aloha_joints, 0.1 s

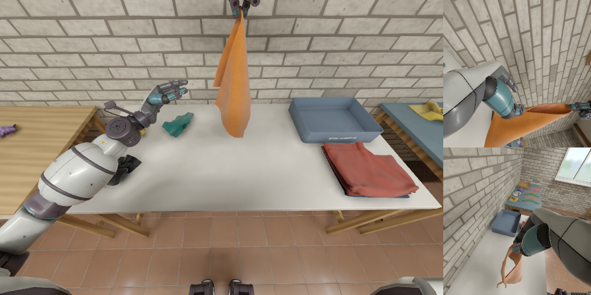R joints 147 19 -108 98 -85 113 -14, 684 -48 1385, 39 -2 -92, -5 -100 0, 0, tips 20 50 154, 24 68 156, 9 56 81. L joints 33 48 -25 115 -50 8 -151, 678 138 1174, 14 -94 31, -99 -12 10, 22, tips 21 -28 153, 22 -88 155, 8 -54 93. Torso joints 518. Base. Head 0 52. Camera 164 0 1484, 62 0 -79, 0 -100 0
[0.573, 0.841, -0.431, 2.015, -0.879, 0.140, -2.628, 0.19, 0.021, -0.028, 0.153, 0.022, -0.088, 0.155, 0.008, -0.054, 0.093, 2.563, 0.326, -1.885, 1.703, -1.478, 1.974, -0.238, 0.00, 0.020, 0.050, 0.154, 0.024, 0.068, 0.156, 0.009, 0.056, 0.081, 0.518, 0.000, 0.000, 0.000, -0.001, 0.907]

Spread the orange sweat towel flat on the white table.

[0.545, 0.751, -0.406, 2.014, -0.920, 0.117, -2.623, 0.17, 0.021, -0.030, 0.153, 0.022, -0.086, 0.155, 0.008, -0.054, 0.093, 2.597, 0.317, -1.914, 1.694, -1.451, 1.953, -0.254, 0.00, 0.022, 0.061, 0.151, 0.027, 0.058, 0.153, 0.009, 0.056, 0.080, 0.517, 0.000, 0.000, 0.000, 0.000, 0.907]
